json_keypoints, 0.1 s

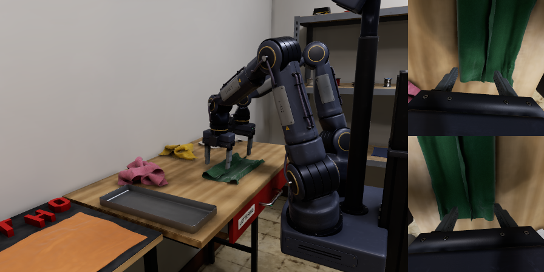R 426 -107 852, 7 0 -100, 100 0 7, 75. L 427 80 852, 7 0 -100, -100 0 -7, 75. Base. Camera -106 1013 1219, 52 -82 -24, -85 -53 -3
{"right": {"points": [417.9, -107.2, 972.1, 378.8, -107.6, 849.0, 474.0, -107.2, 855.8]}, "left": {"points": [418.1, 79.8, 972.2, 379.1, 79.7, 849.1, 474.2, 80.0, 855.9]}, "base": [0.0, 0.0, 0.000]}

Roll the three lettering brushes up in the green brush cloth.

{"right": {"points": [434.5, -86.4, 972.9, 385.1, -85.9, 851.9, 488.7, -86.3, 853.9]}, "left": {"points": [436.2, 56.9, 972.7, 385.3, 56.3, 852.0, 490.3, 56.2, 853.4]}, "base": [-0.1, 0.2, 0.000]}
